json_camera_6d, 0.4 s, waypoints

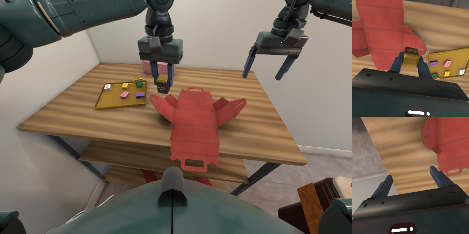R 294 -144 434, 1 69 72, -99 -9 10, 98. L -40 -115 414, 0 69 72, -97 -19 18, 37. Base. Head -1 46. Camera 1176, 0 -69 -72
{"right": {"position": [0.294, -0.144, 0.434], "rotation": [-0.134, 0.718, -0.683, -0.991, -0.092, 0.098], "gripper": 0.098}, "left": {"position": [-0.040, -0.115, 0.414], "rotation": [-0.258, 0.700, -0.666, -0.966, -0.188, 0.176], "gripper": 0.037}, "base": [0.000, 0.000, 0.000], "head": [-0.019, 0.805]}

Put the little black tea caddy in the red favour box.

{"right": {"position": [0.294, -0.144, 0.434], "rotation": [-0.134, 0.717, -0.684, -0.991, -0.092, 0.098], "gripper": 0.098}, "left": {"position": [0.048, -0.087, 0.405], "rotation": [-0.177, 0.714, -0.677, -0.984, -0.127, 0.124], "gripper": 0.035}, "base": [0.000, 0.000, 0.000], "head": [-0.019, 0.804]}
